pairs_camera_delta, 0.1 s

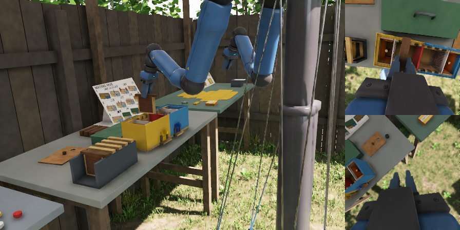R 323 -289 1690, -22 72 66, 86 -18 48, 19. L -136 -103 1414, -21 90 39, 51 -24 83, 19. Base. Camera 505, -6 -97 -25

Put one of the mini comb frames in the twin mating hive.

R: position x=+0 y=+0 z=+0 | L: position x=+10 y=+5 z=+23 rotation rx=+0.3 ry=+0.1 rz=+0.0 grip=-19 | base forward=+0 left=+0 turn_left=+0.0
